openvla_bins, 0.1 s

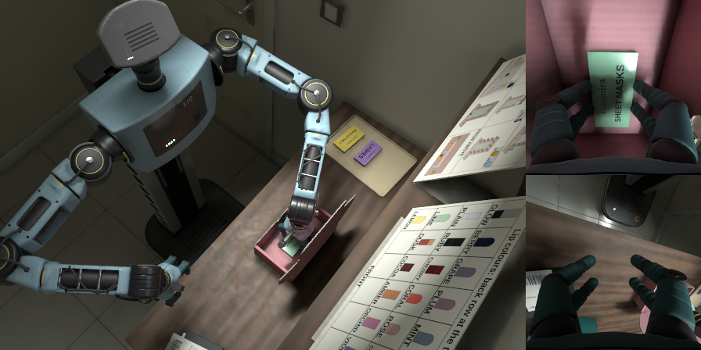R -229 279 1141, 11 23 97, 35 -92 18, 45, tips 19 -31 131, 19 31 131, -19 31 131, -19 -31 131. L 107 193 1354, 1 46 89, -76 -57 31, 52, tips 19 33 131, 19 -36 131, -19 -36 131, -19 33 131. Base. Camera 2151, -1 -46 -89

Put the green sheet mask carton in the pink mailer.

128 128 128 128 128 128 104 128 128 128 128 128 128 128 128 128 128 128 128 128 128 128 128 128 128 123 128 134 129 128 119 129 128 119 129 128 137 129 128 128 128
